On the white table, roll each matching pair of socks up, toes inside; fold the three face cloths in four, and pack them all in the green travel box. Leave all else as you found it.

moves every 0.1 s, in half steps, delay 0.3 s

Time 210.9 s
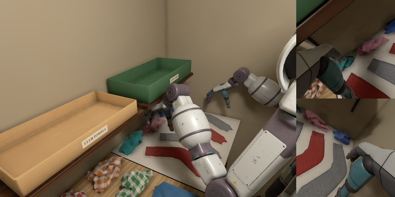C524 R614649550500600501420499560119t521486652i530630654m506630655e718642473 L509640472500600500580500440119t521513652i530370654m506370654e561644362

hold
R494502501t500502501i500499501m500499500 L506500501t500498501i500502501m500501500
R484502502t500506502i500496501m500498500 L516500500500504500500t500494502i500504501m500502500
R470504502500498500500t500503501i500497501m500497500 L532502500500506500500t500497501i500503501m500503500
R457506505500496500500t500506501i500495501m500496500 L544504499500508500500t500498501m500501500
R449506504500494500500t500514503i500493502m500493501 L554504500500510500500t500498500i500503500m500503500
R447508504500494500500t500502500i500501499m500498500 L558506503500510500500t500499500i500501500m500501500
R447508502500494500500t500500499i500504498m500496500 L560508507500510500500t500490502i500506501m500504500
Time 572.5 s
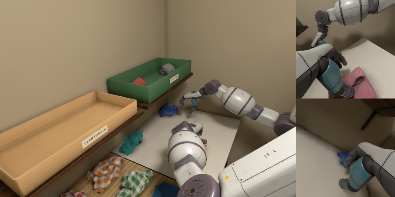C524 R561658551483598513422479559040t522528653i530588654m505589654e678644463 L561670476517593533458537418074t521489653i530395655m505395655e531608328

L508494517
L508492517
L510490519
L510490517e496494518
L510490517e494492517
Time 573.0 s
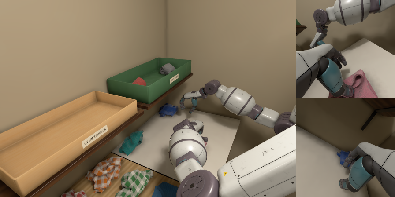C524 R561658551483598513422479559040t522528653i530588654m505589654e677644463 L563669481517593533457537418074t521489653i530395655m505395655e532609332

L508488517
L508490517
L508490517
L510492519
L510494519
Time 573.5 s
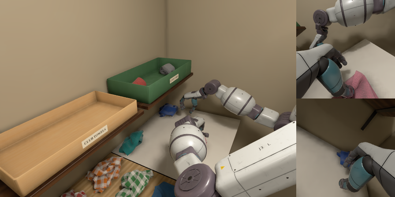C524 R561658551483598513422479559040t522528653i530588654m505589654e677644463 L566666485517593533458537418074t521489653i530395655m505395655e531607337

L508496515
L505498511
hold
L502500502
hold
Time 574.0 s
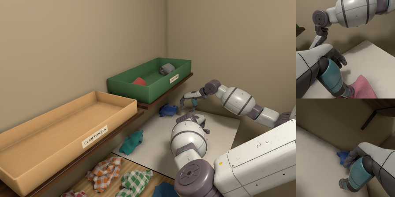C524 R561658551483598513422479559040t522528653i530588654m505589654e677644463 L568665489517593533457537418074t521489653i530395655m505395655e531608340

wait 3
L500502504
L501504510
L504506517
L506508521
L507508525
L509508525
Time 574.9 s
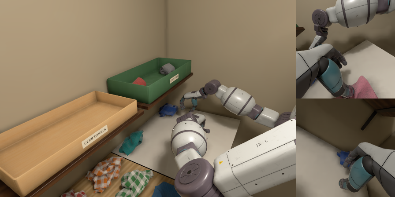C524 R561658551483598513422479559040t522528653i530588654m505589654e678644463 L568665491517593533458538418074t521489653i530395655m505395655e532608343

L509508523
L510506521
L510500521t500499500
L506492517498500502500i500501500m500501500
L505484513496500504500t500497500i500502500
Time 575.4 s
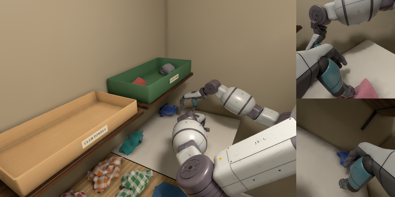C524 R561658551483598513422479559040t522528653i530588654m505589654e677644463 L570667497517593533458537418074t521489653i530395655m505395655e534610348

L505482509496500504500t500499500i500501500
hold
L502498500498500500500
hold
hold
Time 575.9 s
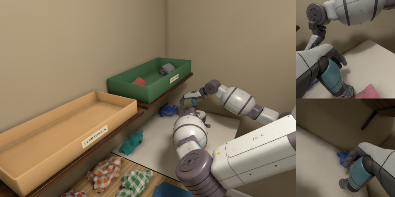C524 R561658551483598513422479559040t522528653i530588654m505589654e677644463 L572665500516594531457535417072t521488653i530396655m505396655e534608352

hold
hold
L495498491t500499500
L488496482498498502500t500496500i500503500m500502500e488486486
L480494467496498504500t500498500m500503500
L477490459494500503500i500501500m500501500
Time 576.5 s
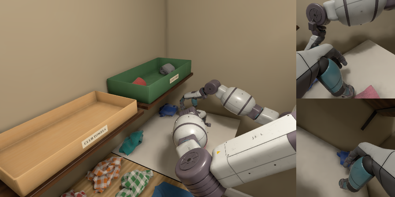C524 R561658551483598513422479559040t522528653i530588654m505589654e678644463 L572665500516594530457534417072t521488653i530396655m505396655e533608352

L474496451t500495500i500503500m500503500
L472498450494500501500t500498500m500503500
L470500446494500503500t500496500i500505500m500505500
L468498444494500503500t500496500i500505500m500505500
L465502437494500501500i500505500m500506500
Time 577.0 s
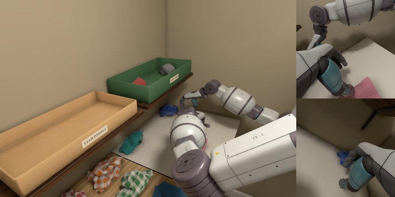C524 R561658551483598513422479559040t522528653i530588654m505589654e678643463 L566663491514595527457531415064t522484654i530399655m505398655e529604343

L462506431494500501500t500496500i500505500m500506500e483478442
L460510431494500501500t500496500i500505500m500506500
L463514435496500504500i500505500m500505500
L472522446496500502500t500496500i500504500
L479530459t500496500m500502500
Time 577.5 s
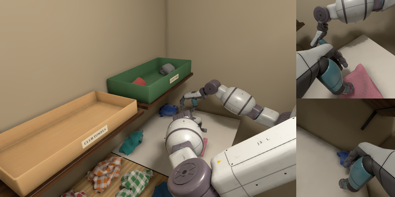C524 R561658551483598513422479559040t522528653i530588654m505589654e678644463 L557664475511597523456525414052t522479654i530407655m506407655e525599330

L485536476t500497499i500503499m500502499
L491538487t500493499i500505499m500503499
L497528494t499500500i500501500m500501500
L500510498t499500500i500499500
hold
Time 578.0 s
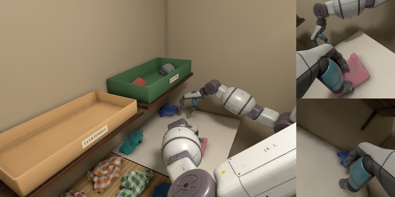C524 R561658551483598513422479559040t522528653i530588654m505589654e678644463 L551671464510597521456523413041t522473653i530412654m506412654e526600322

Lm500499500
hold
hold
hold
L500504500
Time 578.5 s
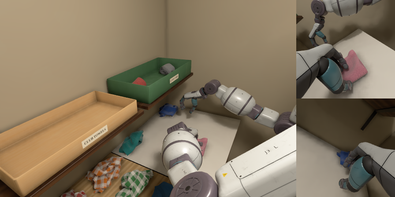C524 R561658551483598513422479559040t522528653i530588654m505589654e678643463 L551673464510597520456523413040t521472653i530412654m506412654e526600322

L500508500
L502512502500502500500
L502514502t500499500m500501500
L502516502t500497500i500501500
L502518500t500499500i500500501
L502514500
L500512500t500501500
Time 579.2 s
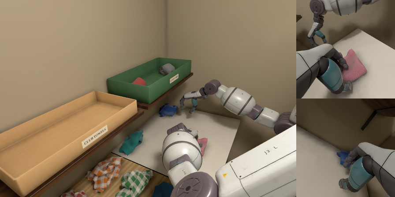C524 R561658551483598513422479559040t522528653i530588654m505589654e677644463 L551675464510597520455523414040t521472653i530412654m506412654e527602323

Lt500501500
Li500500499
Lt500502501m500499500
Li500499499
hold
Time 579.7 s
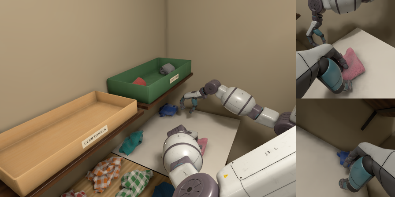C524 R561658551483598513422479559040t522528653i530588654m505589654e678643463 L551677464510597520455523414038t522471653i530413655m506412654e528603323

L500508500t500499500i500502500m500502500
L502510500502500498500t500497499i500501500m500501500
L502510502504500496500t500492499i500504500m500503500
L502512502506500497500t501488498i500506499m500503499
L502512504506500497500
L502510504506500497500t500493498i500506499m500504499
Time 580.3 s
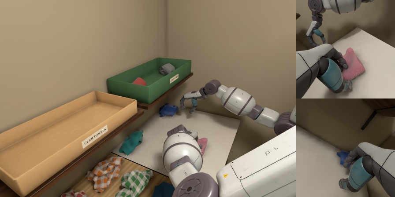C524 R561658551483598513422479559040t522528653i530588654m505589654e678643463 L552677464511597521455523414037t522470653i530413654m506413654e528603323

L504508502509500495500t500496499
L502506502509500495500
L502506502509500495500t500497500i500503500m500502500
L502506504509500495500t500497500i500503500
L502506502509500495500t500496499i500504499m500502500
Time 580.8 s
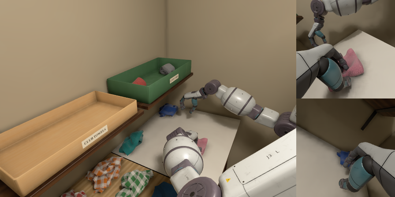C524 R561658551483598513422479559040t522528653i530588654m505589654e678644463 L552678465514595527456530415021t522459651i530418653m505417653e531606321

L502506504509500495500m500503500e513514493
L502508502506500497500i500504499
L502506502504500498500t500497500
hold
hold
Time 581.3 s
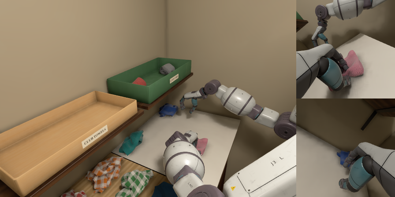C524 R561658551483598513422479559040t522528653i530588654m505589654e678643463 L552678466518593533458538418017t523457650i530420653m505419653e533609320

Lt500497500i500504500m500503500
hold
Lt500497499
Lt500496499i500505499m501504499
Lt500495499
hold
Lm500503499
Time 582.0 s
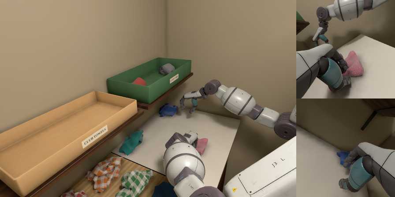C524 R561658551483598513422479559040t522528653i530588654m505589654e678643463 L553678466518592534458539418015t523456651i530421654m506421654e534610319

Li499505498
Lm500503499
hold
Li500505499
Lt500495499
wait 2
L502496504
L503484506m500504499
L505464511498500502500i500505499
L505450511498498502500
L506442515496494504500t500494499i500505499
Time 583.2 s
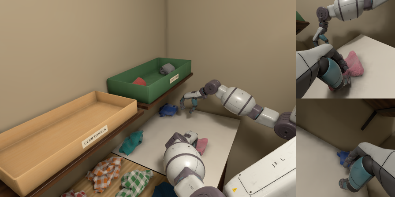C524 R561658551483598513422479559040t522528653i530588654m505589654e678644463 L553677466518592534458539418012t523455652i530423654m506422654e533609320

L508446515492492503500e464454514
L508444517489488505500m500502500
L504444517487484505500t500493498i500505499m500503500
L503444512490482503500i500505499
L501444510490482503500i500505498m500503499
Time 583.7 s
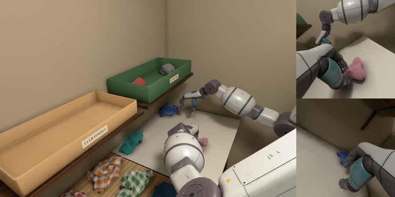C524 R561658551483598513422479559040t522528653i530588654m505589654e677644463 L554665470514594531460534415010t522455652i530424654m506424653e526600322

L500448504492480503500t501494498i500505498m500503499
L498448504492480503500
L496450504494480501500i500505499
L495448505494480501500
L498450504494478501500
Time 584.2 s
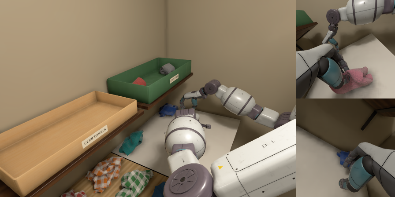C524 R561658551483598513422479559040t522528653i530588654m505589654e677644463 L554651472507597524474525407007t521453652i530426653m506426654e523596324

L496448504494476501500e499496510
L498450502496476502500t502493498e499498510
L496452502496476502500e499498512
L498466500496480500500
L498470502498484500500
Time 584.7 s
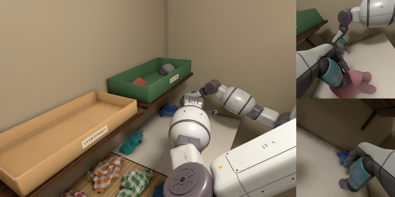C524 R561658551483598513422479559040t522528653i530588654m505589654e677643463 L553639473502598520492520402007t521454652i530426654m506426654e523595326

hold
L500496500
Lm500503499
hold
hold
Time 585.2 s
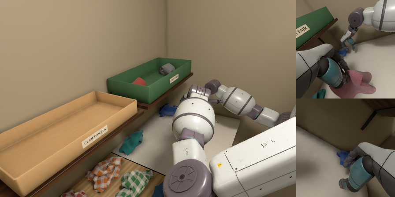C524 R561658551483598513422479559040t522528653i530588654m505589654e678644463 L552631473500598518505518402007t520453652i530426654m506426654e523596327

hold
hold
hold
L500500500500498500500
hold
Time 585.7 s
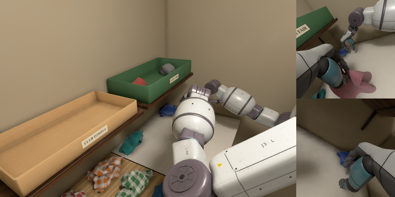C524 R561658551483598513422479559040t522528653i530588654m505589654e677644463 L552631473499598518504518402007t520453652i530426654m506427654e523596327

hold
hold
hold
hold
hold
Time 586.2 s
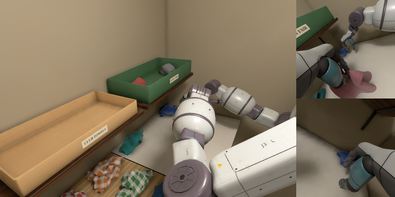C524 R561658551483598513422479559040t522528653i530588654m505589654e678644463 L552631473499598518505518402007t520453652i530426654m506427654e523596327

hold
hold
hold
hold
hold
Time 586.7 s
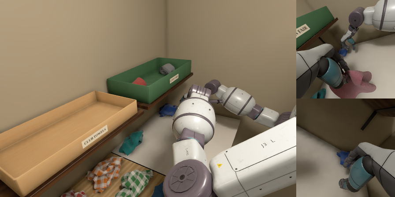C524 R561658551483598513422479559040t522528653i530588654m505589654e678644463 L552631473499598518505518402007t520453652i530426654m506427654e523596327

hold
hold
hold
hold
hold
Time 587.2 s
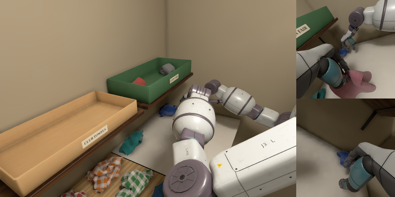C524 R561658551483598513422479559040t522528653i530588654m505589654e678644463 L552631473499598518505518402007t520453652i530426654m506427654e523596327

hold
hold
L502484502500498500500
L502466504500496500500
L501440508500492500500
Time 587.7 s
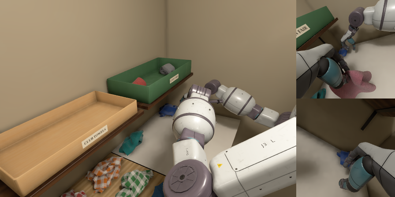C524 R561658551483598513422479559040t522528653i530588654m505589654e678644463 L552631473499598518505518402007t520453652i530426654m506427654e523596327

L501428510500488500500
L503420512500488500500
L503420512500488500500
L501418512502488502500e484468534
L501418512502488502500
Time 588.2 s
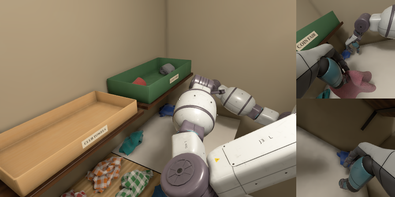C524 R561658551483598513422479559040t522528653i530588654m505589654e677644463 L552617475498598518512518402007t520453652i530426654m506427654e521593332

L499416512502488500500
L501418512502488500500
L501420512502488500500
L500416514502488502500
L499416512504488502500
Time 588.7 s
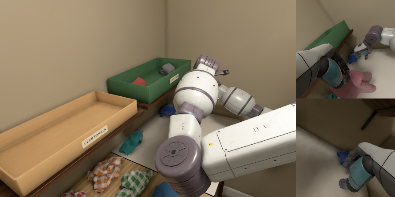C524 R561658551483598513422479559040t522528653i530588654m505589654e678644463 L552597478496598519522520404006t520453652i530426654m506427654e518585341

L499414512504488502500e487456539
L499414510504488502500i500505498e487454539
L499414510504488502500e489452539
L499416512506488503500e493458539
L496416514506488503500i499505499e493456539
